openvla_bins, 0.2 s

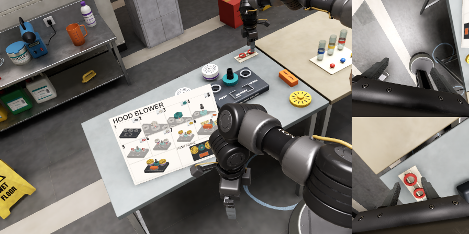R 406 -381 1727, 19 67 71, 12 71 -70, 55. L 157 208 856, 19 67 71, 22 -74 64, 110. Base. Camera 1100, -19 -67 -71

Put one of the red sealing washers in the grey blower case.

131 133 134 128 128 128 127 128 128 128 128 128 128 255 128 128 128
